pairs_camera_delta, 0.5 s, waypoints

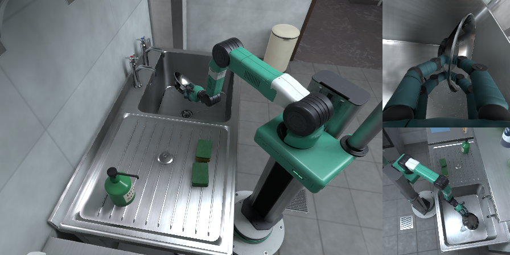R -24 -216 1415, -52 -26 81, 43 -90 -1, 0, tips 19 -4 145, 18 9 146, -18 8 146, -18 -5 145. Camera 1139, 1 -65 -76

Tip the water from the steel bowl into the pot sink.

position x=+0 y=+2 z=+2 rotation rx=-12.4 ry=-4.8 rz=+17.9 grip=+1 thumb thumb_x=+0 thumb_y=+19 thumb_z=-11 index index_x=+0 index_y=-35 index_z=-24 middle middle_x=+0 middle_y=-32 middle_z=-21 ring ring_x=+0 ring_y=+28 ring_z=-17
